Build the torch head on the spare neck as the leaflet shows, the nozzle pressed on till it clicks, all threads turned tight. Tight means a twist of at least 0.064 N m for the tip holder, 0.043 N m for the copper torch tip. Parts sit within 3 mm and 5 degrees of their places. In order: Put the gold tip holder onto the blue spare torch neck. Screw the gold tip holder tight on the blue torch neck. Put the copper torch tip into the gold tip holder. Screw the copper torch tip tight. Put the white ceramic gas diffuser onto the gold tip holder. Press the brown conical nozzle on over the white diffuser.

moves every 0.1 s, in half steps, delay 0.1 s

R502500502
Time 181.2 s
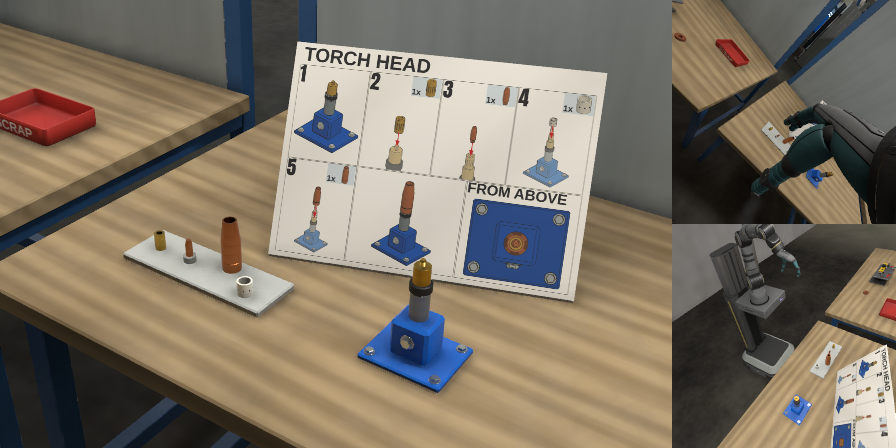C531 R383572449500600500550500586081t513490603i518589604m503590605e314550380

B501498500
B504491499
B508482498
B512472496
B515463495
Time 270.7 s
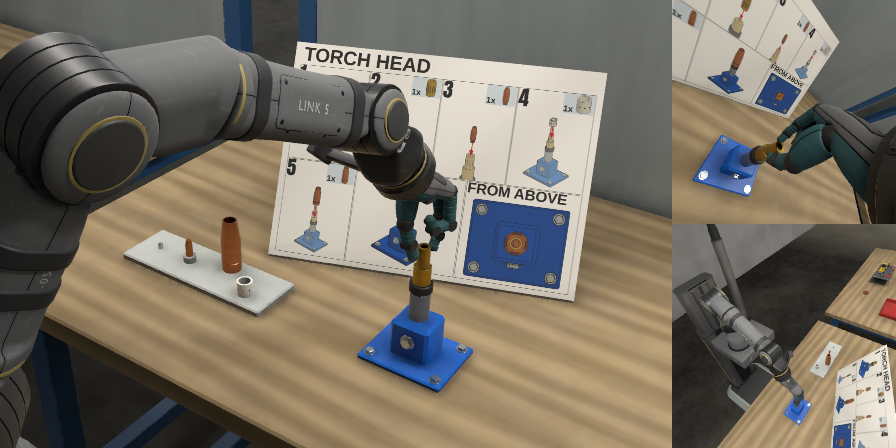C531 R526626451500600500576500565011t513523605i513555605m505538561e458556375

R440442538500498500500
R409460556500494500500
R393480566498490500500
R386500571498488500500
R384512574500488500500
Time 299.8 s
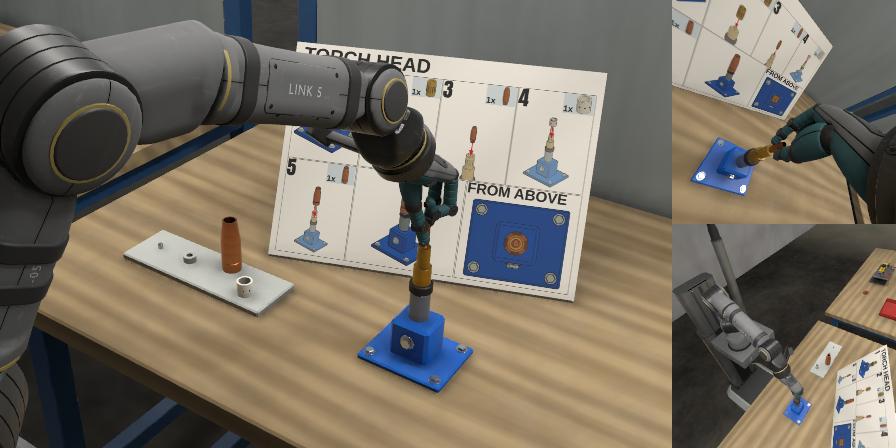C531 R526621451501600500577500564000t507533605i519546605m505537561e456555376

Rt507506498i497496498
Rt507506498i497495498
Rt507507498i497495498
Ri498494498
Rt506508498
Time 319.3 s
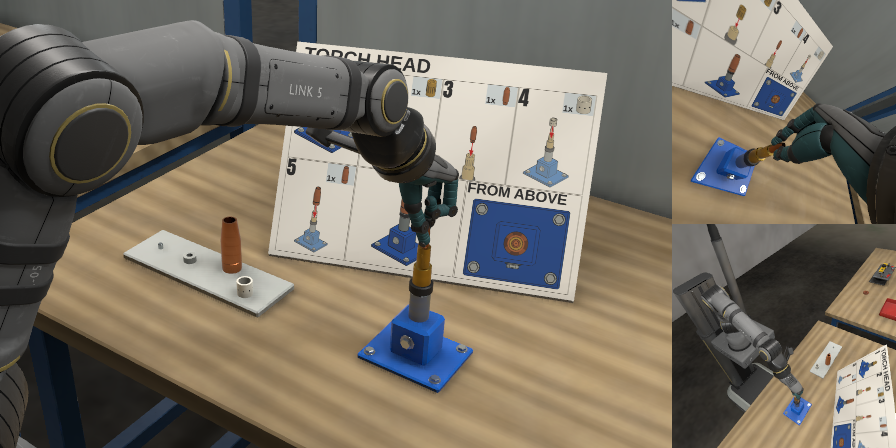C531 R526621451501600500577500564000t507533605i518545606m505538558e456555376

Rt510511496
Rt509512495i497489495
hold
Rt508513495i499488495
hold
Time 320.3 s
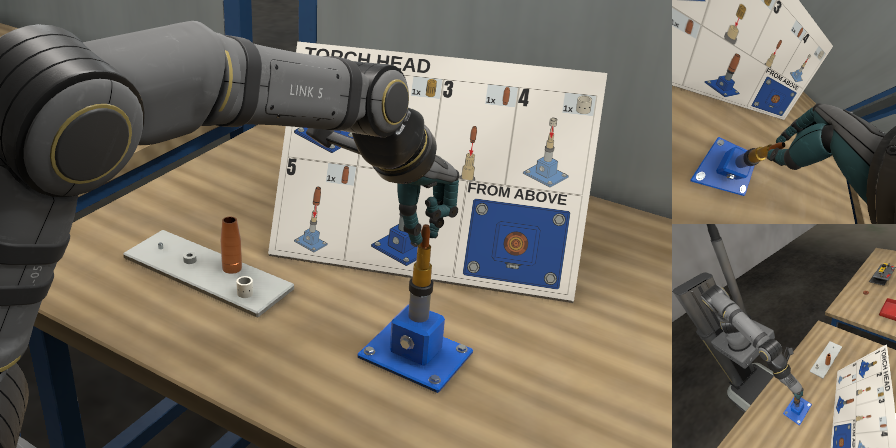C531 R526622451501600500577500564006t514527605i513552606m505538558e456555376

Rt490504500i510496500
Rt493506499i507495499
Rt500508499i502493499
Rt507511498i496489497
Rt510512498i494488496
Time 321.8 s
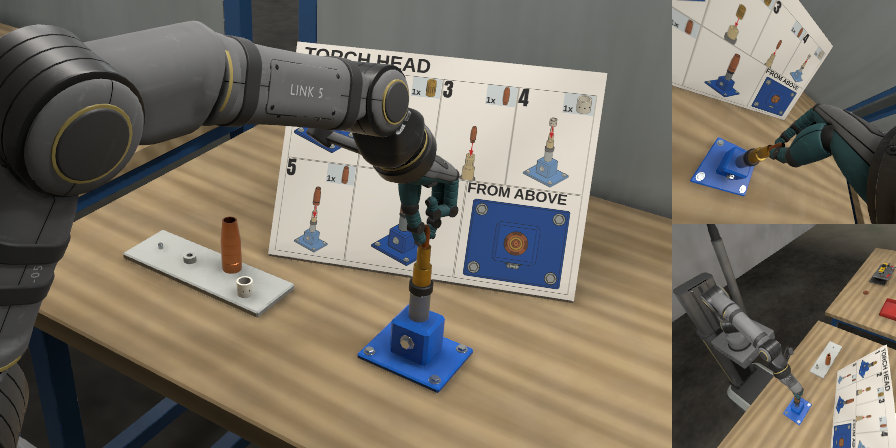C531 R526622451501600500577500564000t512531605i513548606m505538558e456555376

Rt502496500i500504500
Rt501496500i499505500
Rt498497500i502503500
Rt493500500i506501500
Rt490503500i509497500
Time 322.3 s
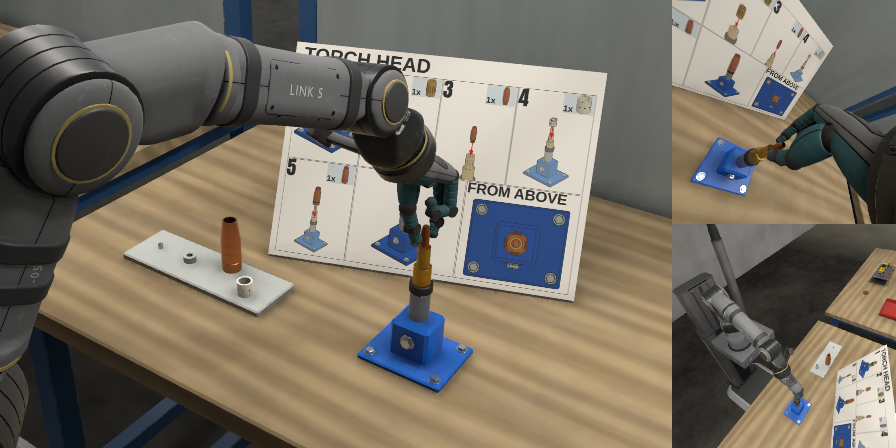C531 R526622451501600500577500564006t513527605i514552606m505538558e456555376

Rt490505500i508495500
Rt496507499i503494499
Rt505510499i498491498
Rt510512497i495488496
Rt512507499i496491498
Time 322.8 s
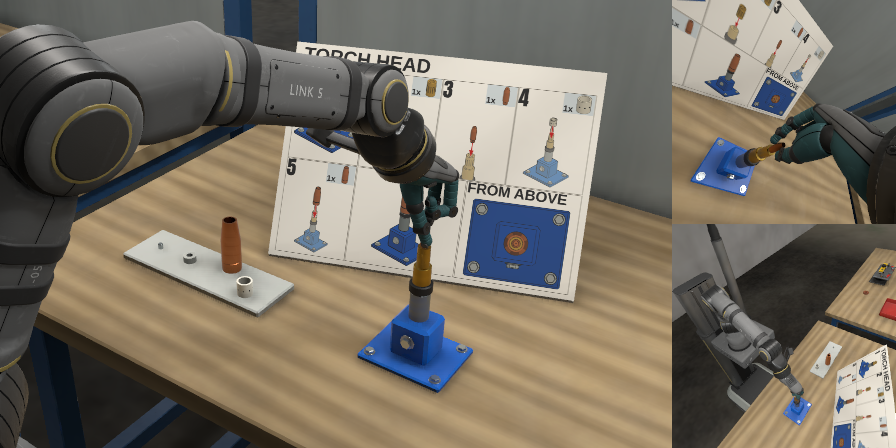C531 R526622451501600500577500564000t505534605i521545605m505538558e456555376

hold
Rt510507498i497493497
Rt509509497i497491496
Rt509510496i497491495
Rt509512495i498490495
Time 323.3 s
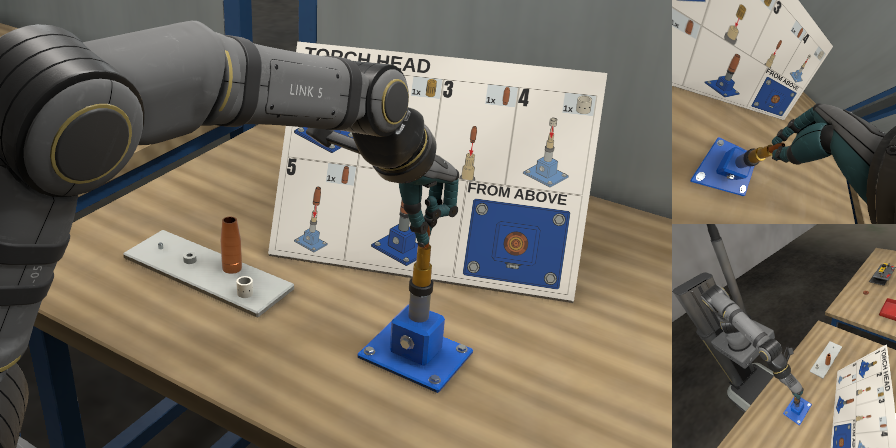C531 R526622451501600500577500564000t508532605i517546606m505538558e456555376

Ri499489495
hold
Rt507514495
Rt503500500i498501500
Rt503497500i498503500
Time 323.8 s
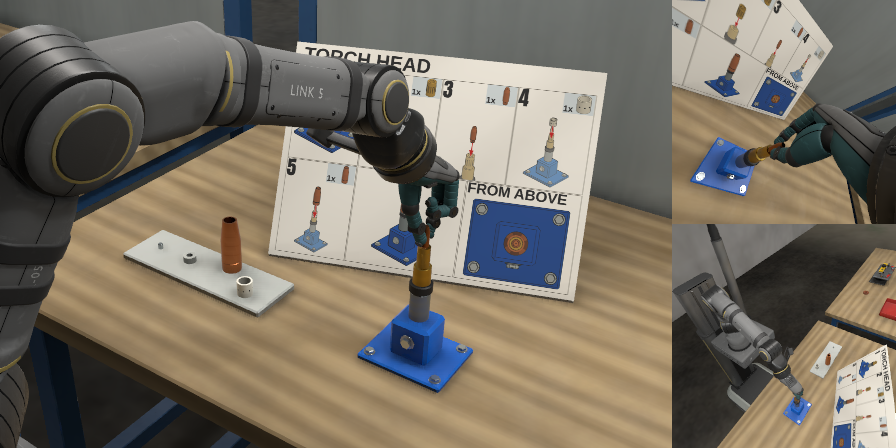C531 R526622451501600500577500564000t511531605i515548606m505538558e456555376

Rt503495500i498505500
Rt500496500i500503500
Rt495498500i504502500
Rt491502500i508498500
Rt490505500i509496500
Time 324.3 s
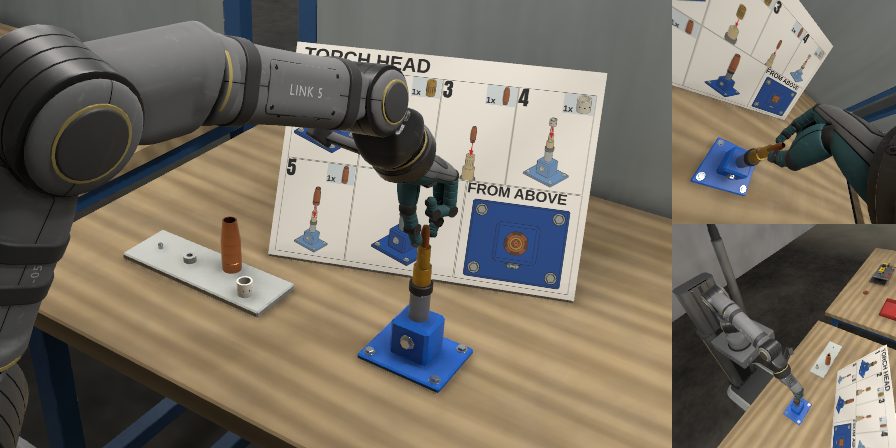C531 R526622451501600500577500564007t511526605i515552606m505538558e456555376

Rt494506499i506494499
Rt501509499i500492499
Rt508511498i496489497
Rt511512498i495488496
Rt511507499i496493498
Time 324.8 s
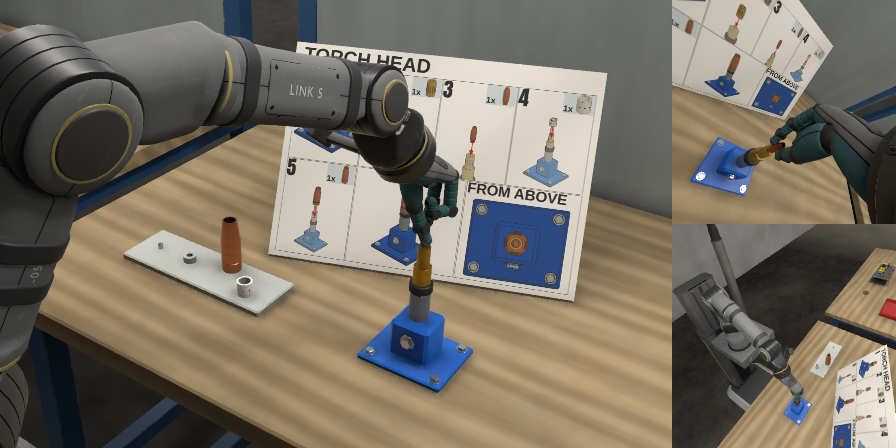C531 R526622451501600500577500564000t506534604i521544605m505538558e456555376

Ri497493497
Rt510508498
Rt509509497i497491496
Rt509511496
Rt509512495i497490495
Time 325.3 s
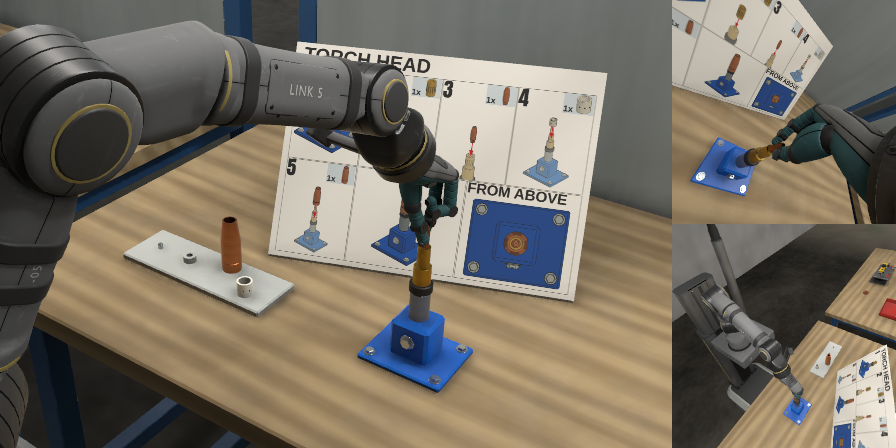C531 R526622451501600500577500564000t508532605i517546606m505538558e456555376

Ri499489495
hold
Rt506514495
Rt502499500i499502500
Rt502496500i499505500
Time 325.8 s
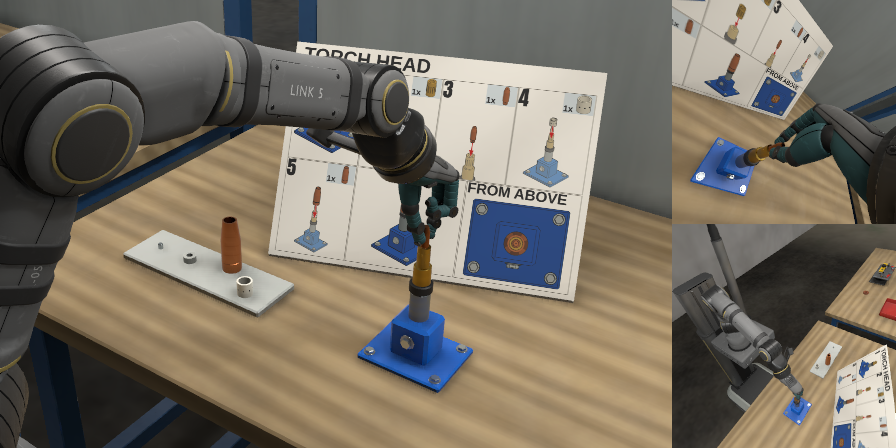C531 R526622451501600500577500564000t513531605i514548606m505538558e456555376

Rt501495500
Rt497497500i502503500
Rt492500500i506500500
Rt490504500i509496500
Rt492506500i508494500
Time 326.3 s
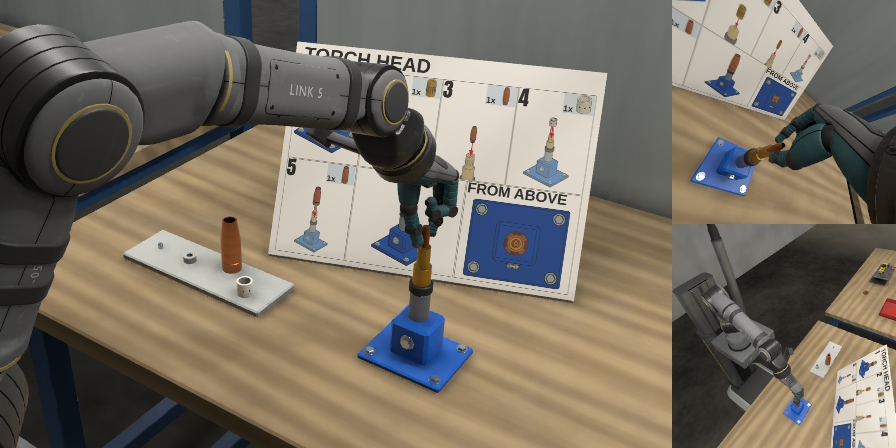C531 R526622451501600500577500564006t509527605i517552606m505538558e456555376

Rt498507499i502493499
Rt506510498i497490497
Rt510512497i494488496
Rt511507499i496492498
Ri497493498
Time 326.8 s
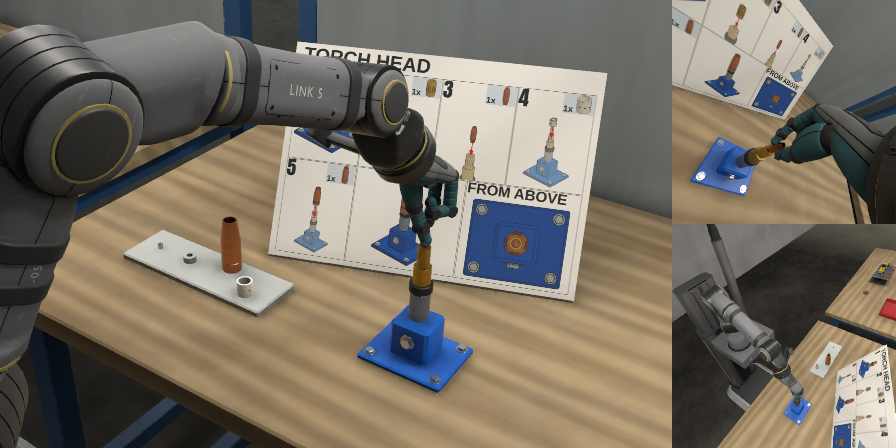C531 R526622451500600500577500564000t506534604i519545605m505538558e456555376

Rt510508498i498493497
Rt510510497i498492496
Rt509511496i498491496
Rt509512495i498489495
hold
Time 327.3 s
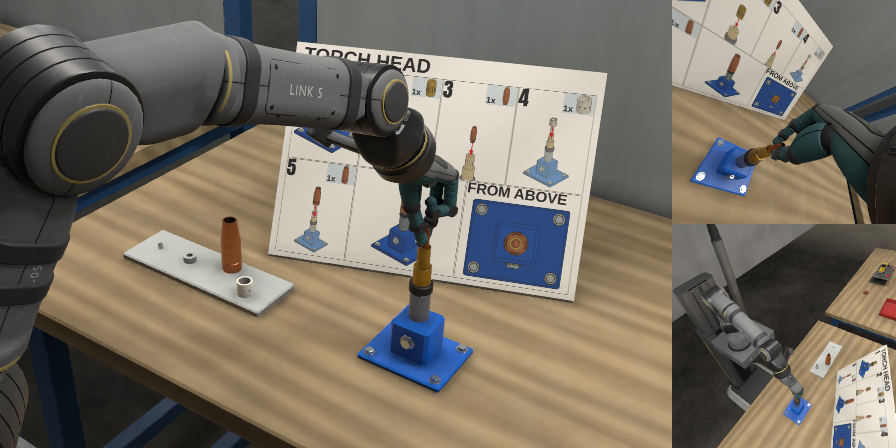C531 R526622451501600500577500564000t509532605i517547606m505538558e456555376

Rt507513495
Rt506514495
Rt502500499i500501500
Rt502497500i499504500
Rt502496500i499505500
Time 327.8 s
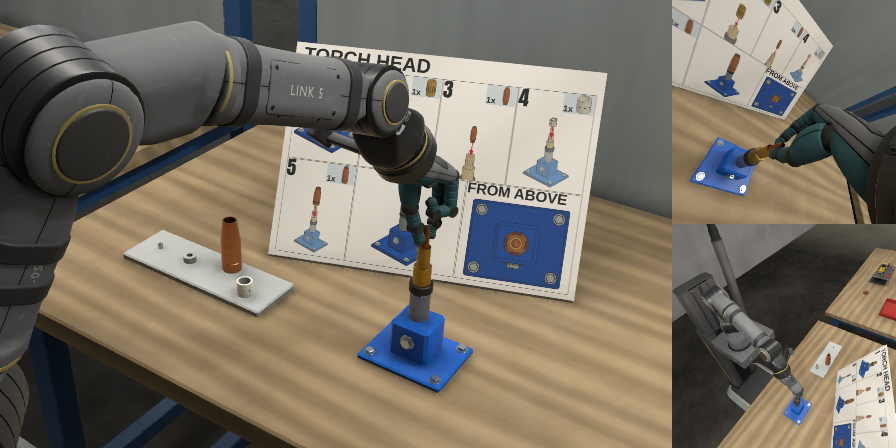C531 R526622451501600500577500564001t513530605i514549606m505538558e456555376

Rt499497500i501503500
Rt494499500i505501500
Rt490502500i509497500
Rt490505500i509495500
Rt495506499i504494499
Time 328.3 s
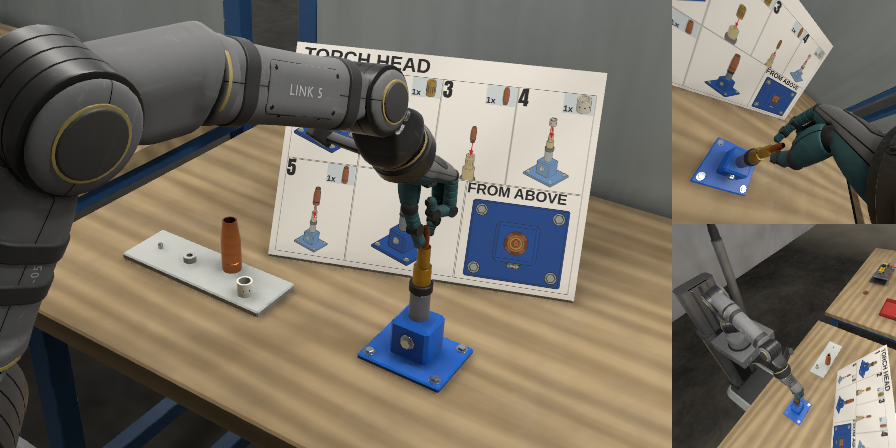C531 R526622451501600500577500564005t507528605i520551606m505538558e456555376

Rt503509499i499492498
Rt509512498i495488497
Rt510511498i495488497
Rt510507499i496493498
Rt510507498i497493497
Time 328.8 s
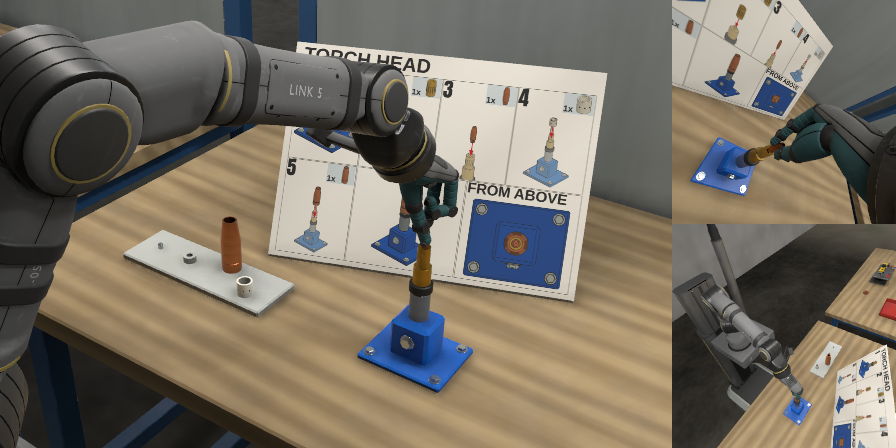C531 R526622451501600500577500564000t506534605i520544606m505538558e456555376

Rt510508497
Rt510510497i498492496
Rt509511496i497490496
Rt509512495i498490495
Rt508513495
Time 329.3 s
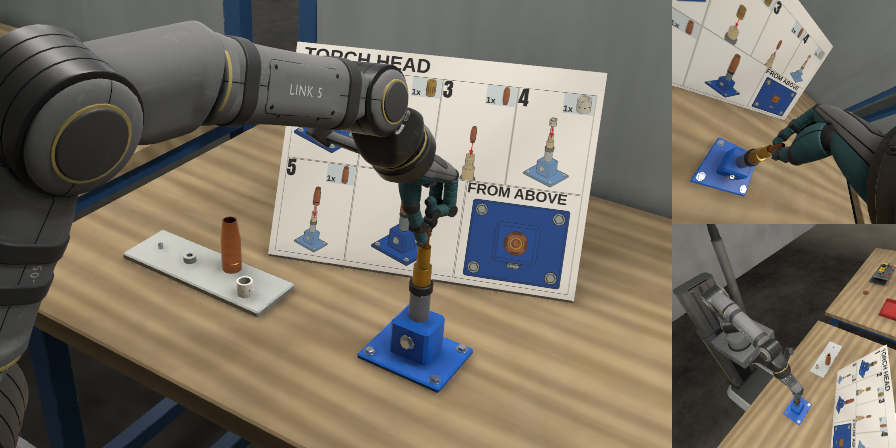C531 R526622451501600500577500564000t509531605i516547606m505538558e456555376

Ri500488495
hold
Rt503498500i498503500
Rt502495500i499505500
Rt501496500
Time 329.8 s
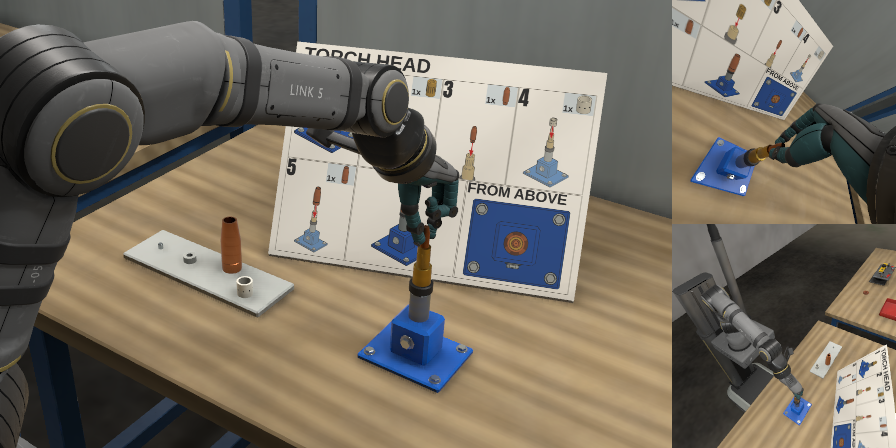C531 R526622451501600500577500564002t513530605i513549606m505538558e456555376

Rt496498500i503502500
Rt492501500i508499500
Rt490504500i510496500
Rt493506500i507495500
Rt500508499i501493499
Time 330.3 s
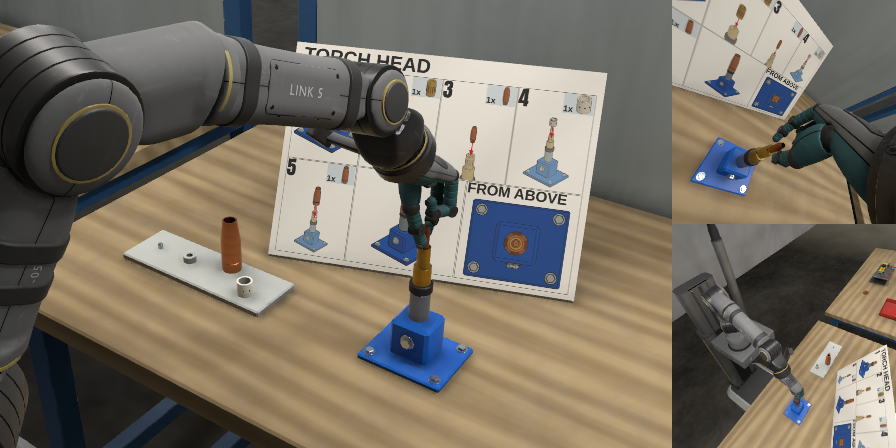C531 R526622451501600500577500564003t505529605i521550606m505538558e456555376

Rt507511498i496489497
Rt510512497i494487496
Rt510507499i496492498
Rt510507498i497493497
hold
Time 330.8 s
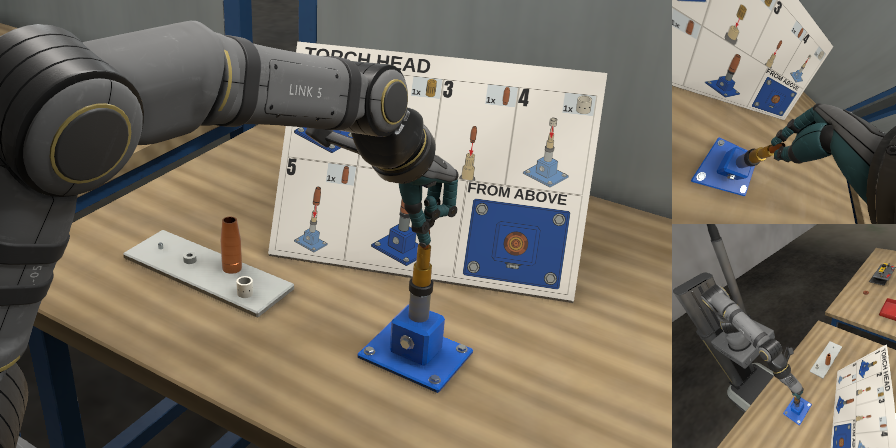C531 R526622451501600500577500564000t506533605i519545606m505538558e456555376

Rt510510497i498492496
Rt510511496i498491496
Rt509512495i498490495
Rt508513495i498489495
Ri499488495
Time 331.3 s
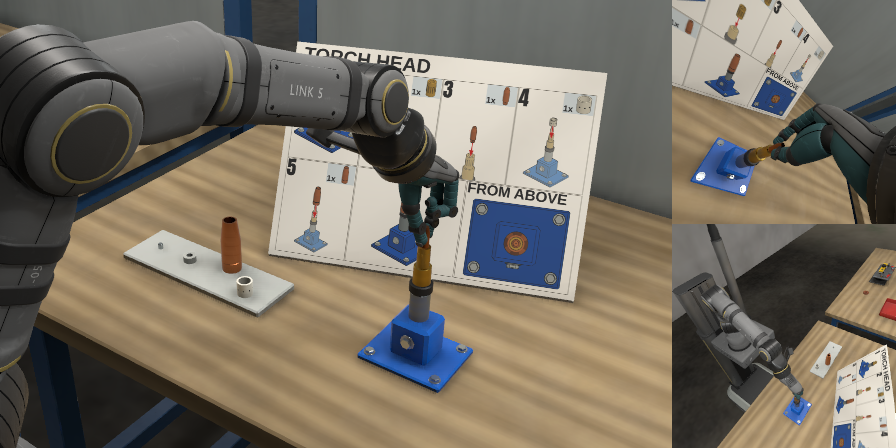C531 R526622451501600500577500564000t510531605i516547606m505538558e456555376

hold
Rt503499499i500501500
Rt503496499i499504500
Rt503496500i499505500
Rt499497500i502503500
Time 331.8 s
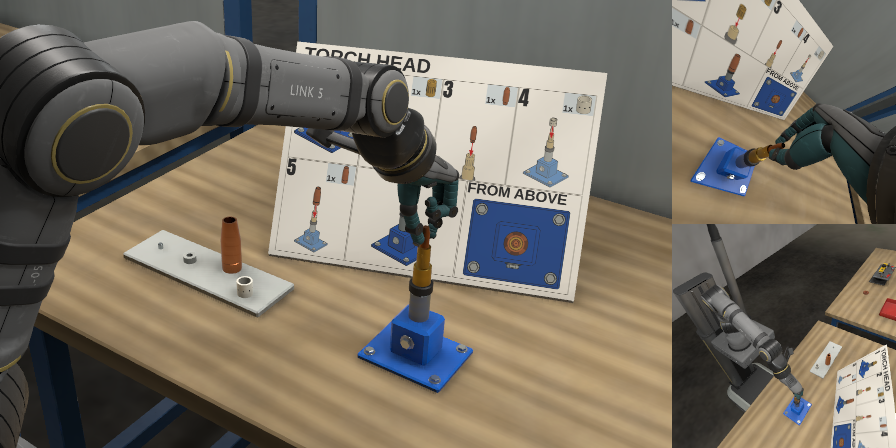C531 R526622451501600500577500564003t513529604i513550606m505538558e456555376

Rt493500500i506501500
Rt490503500i509497500
Rt490505500i508495500
Rt497507500i503494500
Rt505510499i498491498
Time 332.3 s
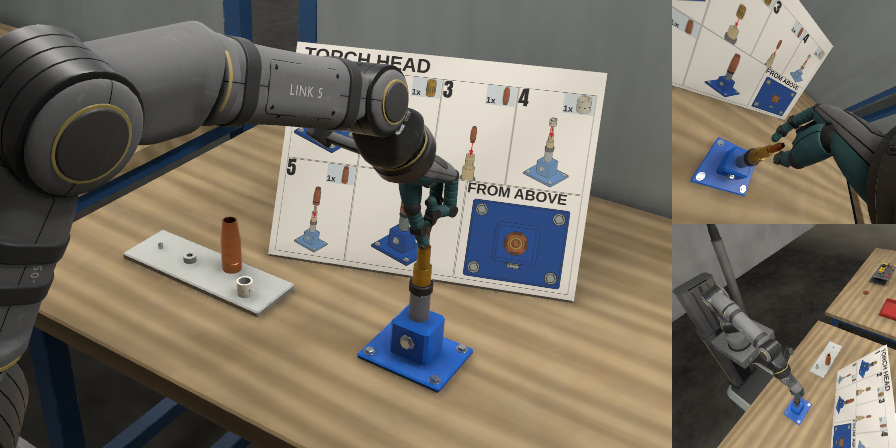C531 R526622451501600500577500564001t503530605i522549606m505538558e456555376

Rt510512498i495488496
Rt512507499i496491497
hold
Rt510507498i497493497
Rt510508497i497492496
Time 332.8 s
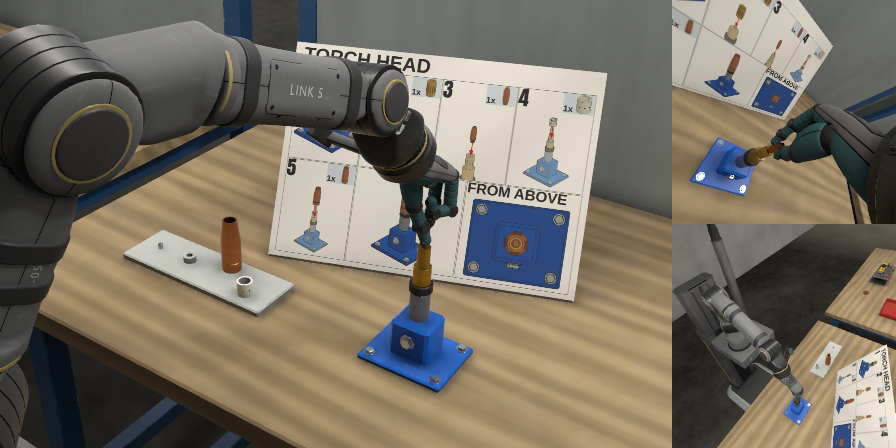C531 R526622451501600500577500564000t507534605i519545606m505538558e456555376

Rt510509497i497491496
Rt510511496
hold
Rt510513495i499489496
hold
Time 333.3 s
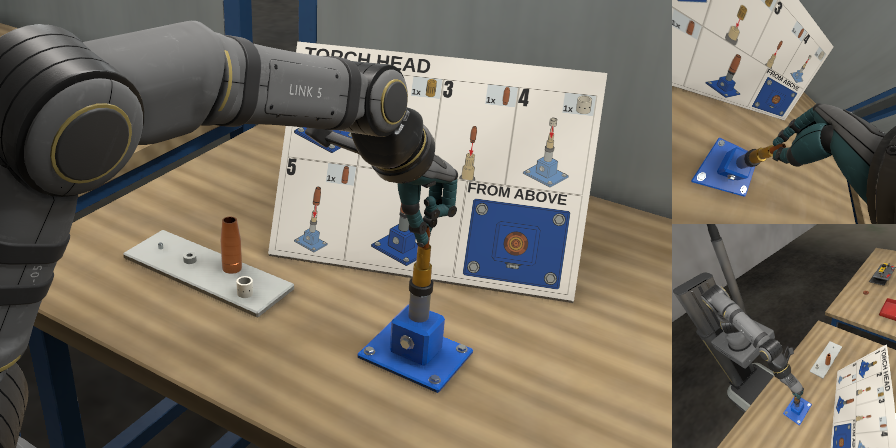C531 R526622451500600500576500565000t507532604i516546605m505538558e456555376

Rt507512496i500489496
Rt507506498i500495498
Rt507498500i498504500
Rt507495500i497507500
Ri498506500
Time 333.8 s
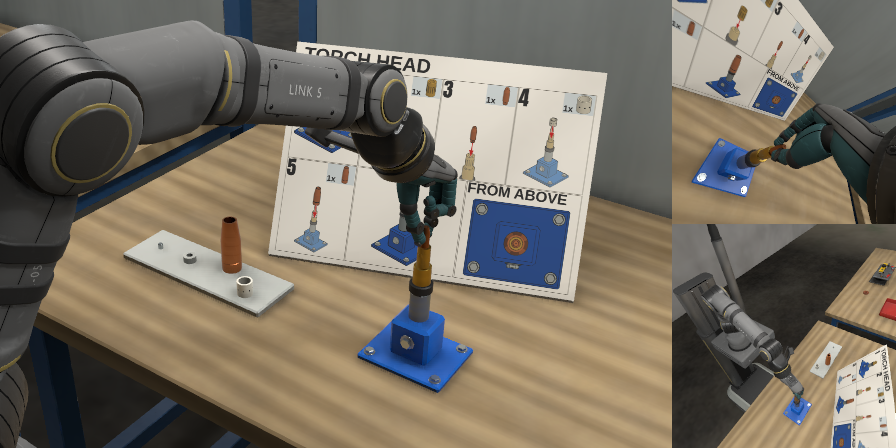C531 R526622451501600500576500565002t511530605i514549606m505538558e456555376

Rt501497500
hold
Rt499499500i501501500
Rt500501500i500499500
Rt499500500i499500500m500499503
Ri499500500
Rm500499503
Ri500499500
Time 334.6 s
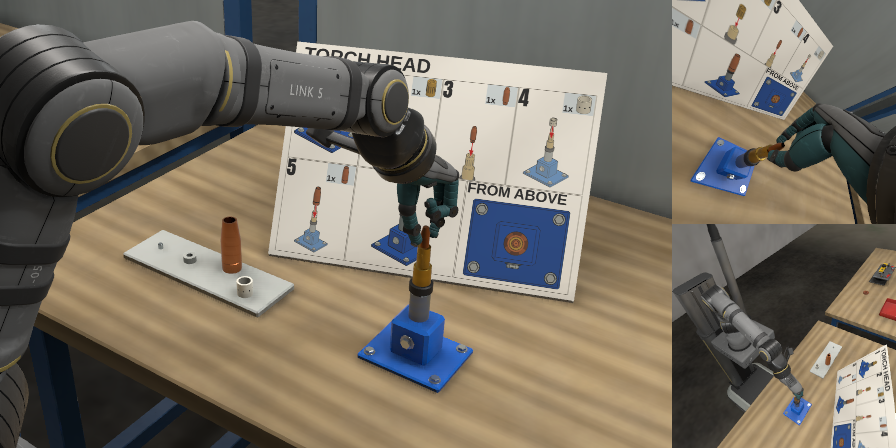C531 R526622451501600500577500564006t513527604i513552606m506537561e456555376

R502500500
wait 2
Rt500504500i501495500
Rt500505500i501494500
Ri501494500
Ri500498499
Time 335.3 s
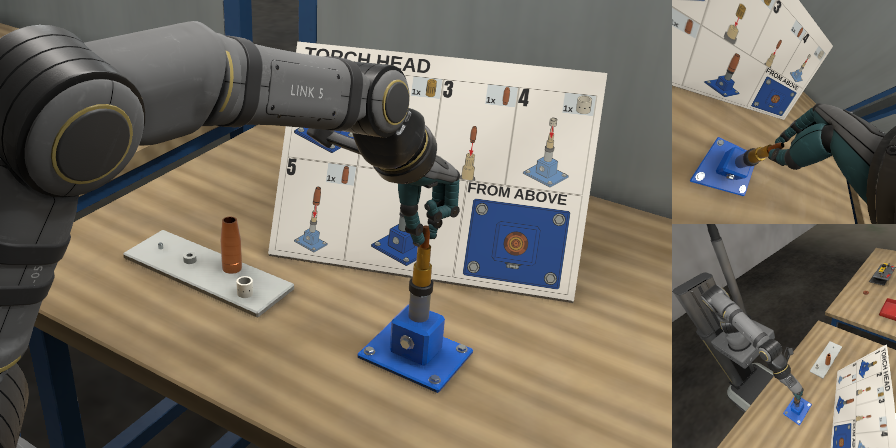C531 R526622451501600500577500564002t513529605i513549606m506537562e456555376

Rt500504499i501493498
Rt501508497i502489496m500500498
Rt501512496i502486495m500500497
Rt501511496
Rt501512496i502486495m500500497
hold
Rm500500497
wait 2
Rm500500498
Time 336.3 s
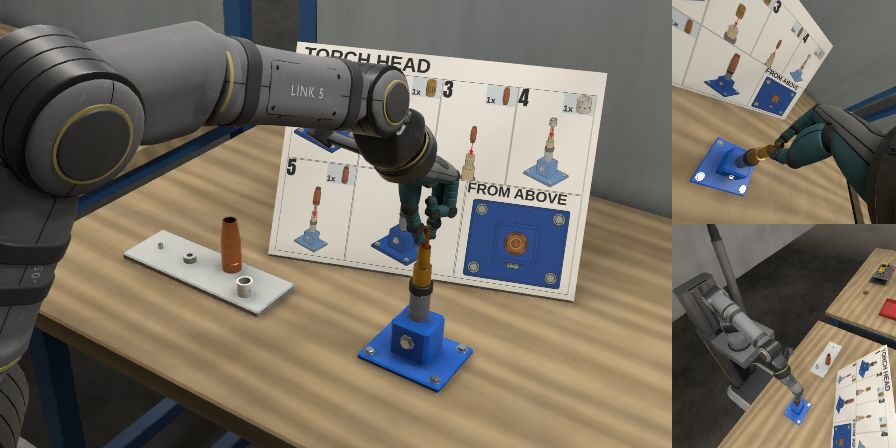C531 R526622451501600500577500564000t513530604i513547606m506537556e456555376

hold
hold
Rm500501498
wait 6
Rt501509497i502491497m500500501
Rt500498500i500502500m500500502
Rt499495500i500505500
Rt497496500i503504500m500500502
Rt493499500i506501500m500500502
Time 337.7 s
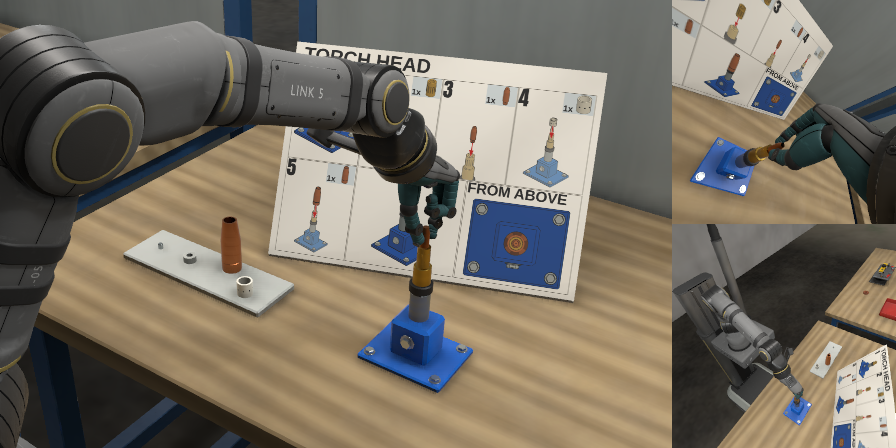C531 R526622451501600500577500564004t512527604i514550606m506538555e456555376

Rt491503500i508497500
Rt492504500i507496500m500500502
Rt498507499i502494499
Rt505510499i497490498
Rt510512498i495487496
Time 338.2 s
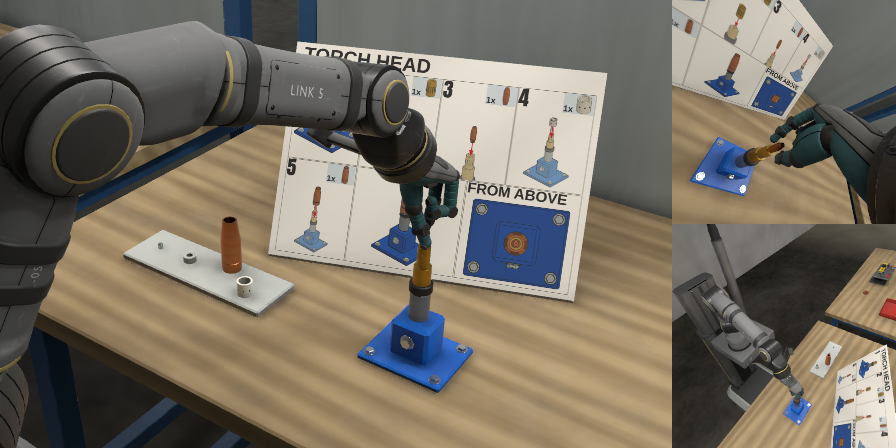C531 R526622451501600500577500564000t504531604i522547606m506538558e456555376

Rt511507499i496491497m500500501
Ri497492497
Rt510507498
Rt510508497
Rt510509497i497490496
Rt510510496
Ri498489495
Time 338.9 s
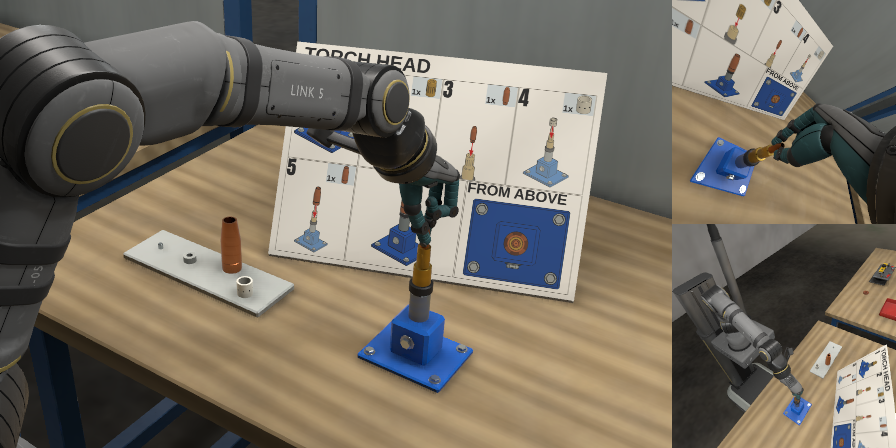C531 R526622451501600500576500564000t507533604i517546606m506538559e456555376

Rt510511496
hold
Rt507498501i497502501
Rt508495501i497505501
Rt508493501i497506500
Rt502496500i500503499
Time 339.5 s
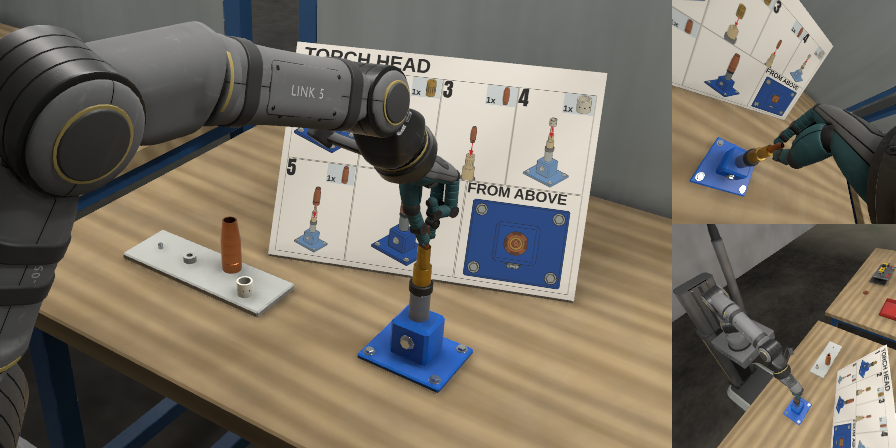C531 R526622451500600500576500564002t510530604i514549607m506538559e456555376

Rt495498500i504502499
Rt491502500i508500499
Rt491504500i509497499
Rt495506500i505496499
Rt502509499i499492498
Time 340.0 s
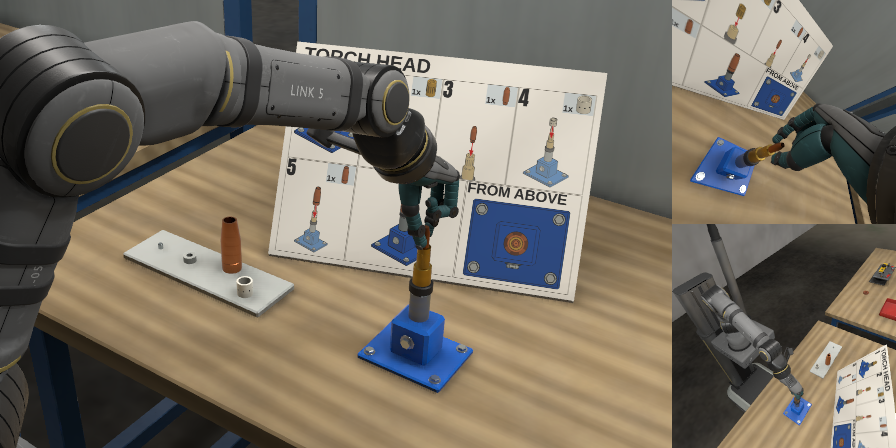C531 R526622451501600500577500564004t505527605i521549606m506538559e456555376

Rt508512498i495488497
Rt510512497i495488496
Rt510507499i496492498
Rt510507498
Ri498492497
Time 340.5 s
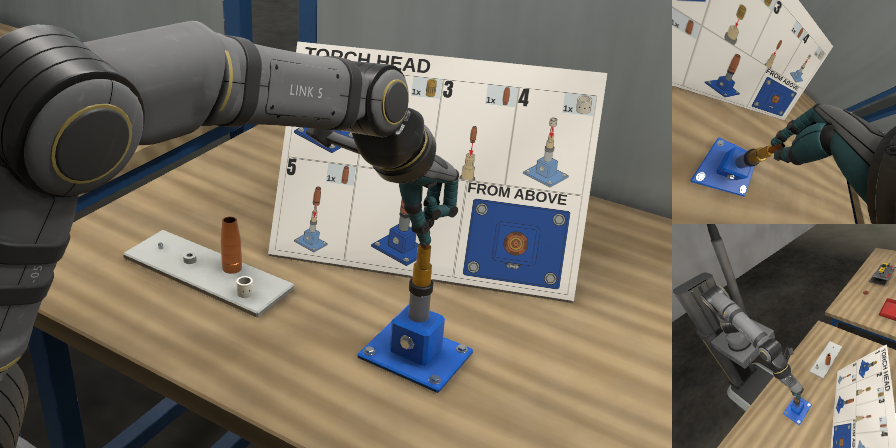C531 R526622451501600500577500564000t506533605i518545606m506538559e456555376

Rt510509497i498490496
Rt510510496
Rt510511496i498489495
hold
Rt511512496
hold
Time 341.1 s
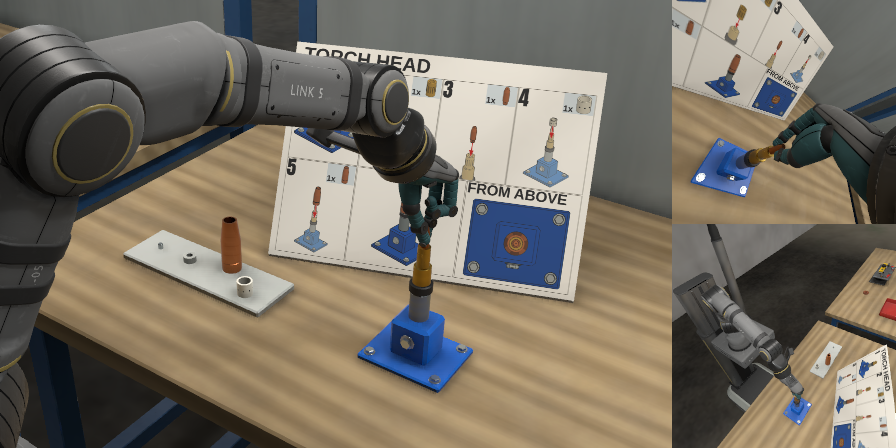C531 R526622451500600500576500565000t506532604i515545606m506538559e456555376

Rt508508497i500493497
Rt508500499i499501499
Rt508494500i498507500
Rt507494501
hold
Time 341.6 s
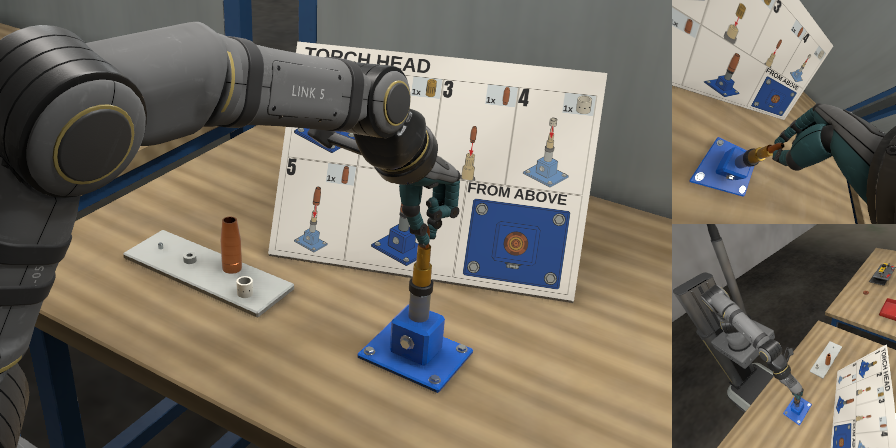C531 R526622451500600500577500564001t510530604i514549606m506538559e456555376

hold
Rt499499500
Rt500501500
Rt499500500m500500501
Rm500500502
hold
Ri500502500m500499502
Rt500493501i500510501m499499509
Rt500481502i501520502m498505526
Rt500469500i503526500m498530540
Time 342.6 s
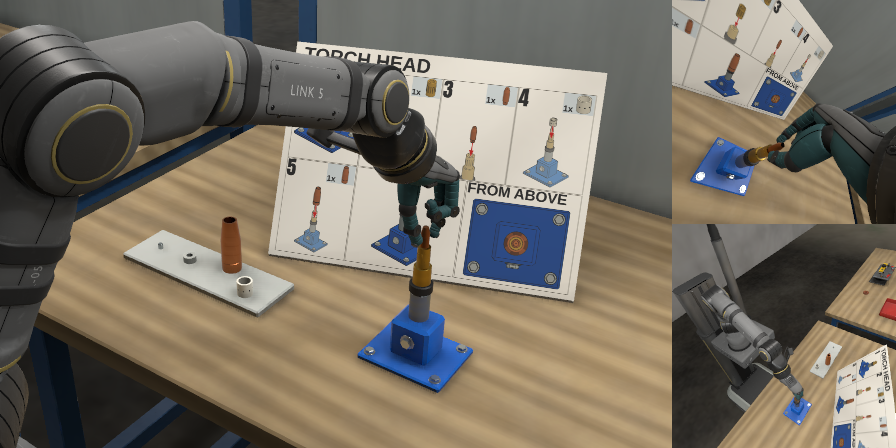C531 R526622451501600500577500564009t512525604i513555606m505537563e456555376

Rt501473499i505523499m499545535
Ri505518497m499541519
Rt500490497i505511497m502524504
Rm502514499
Rt500496499m502509500
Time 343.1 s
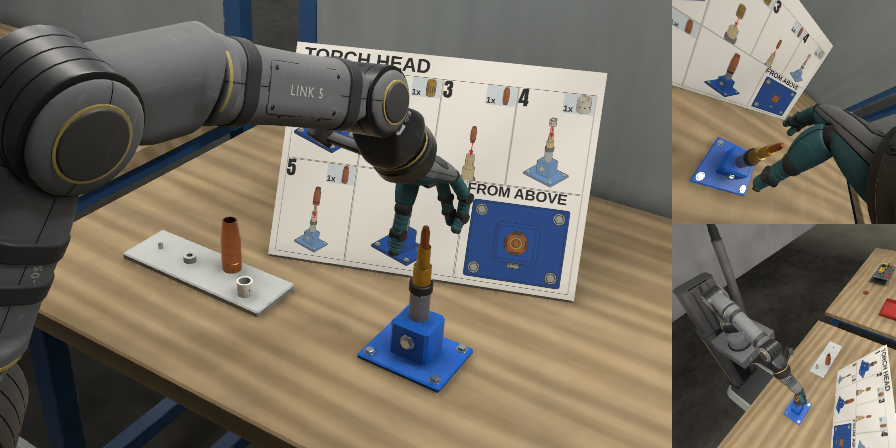C531 R526622451501600500577500564079t513493604i519587605m503581605e456555376

hold
R502496500t500507501i500499500m500496500
R502478500t500514501i500494500m500488500
R498454502t500515501i500491500m500488500
R478438512t500513500m500488500
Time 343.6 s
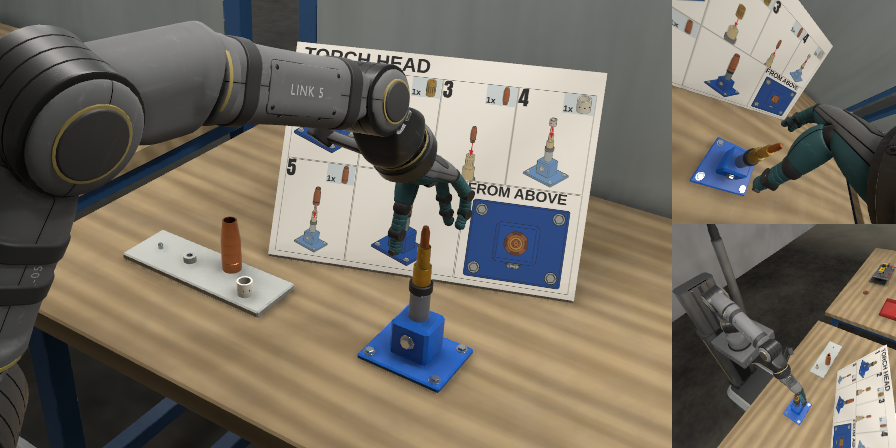C531 R526621451501600500577500564075t513496604i520583606m505584605e456555376

R452440524t500513500i500492499m500488500
R420470540t500507500i500490500m500488500
R400506550t500507500i500490500m500495500
R391540556i500496500m500495500
R389558556500500502500i500495500
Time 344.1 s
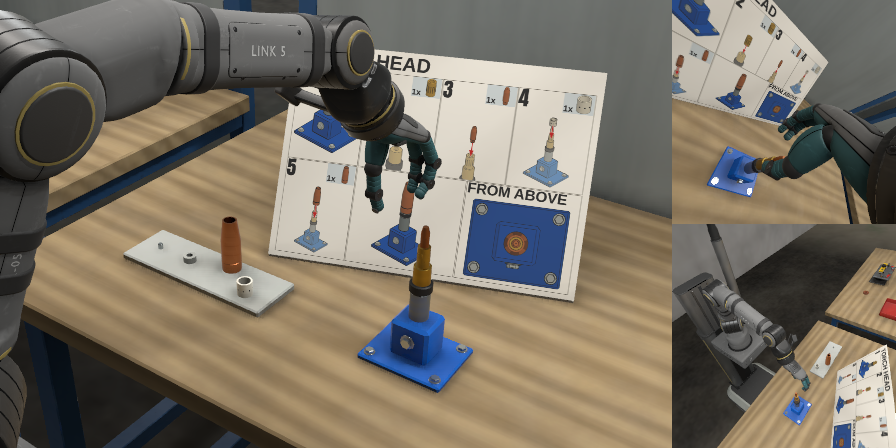C531 R516613456501600500577499564043t513512604i520568606m505567605e449553377

R390568554t500502500i500498500
R392572554t499500500
R394576553t500503500i500498500m500498500
R396580553t500501500i500499500m500499500
R400586550t501500500
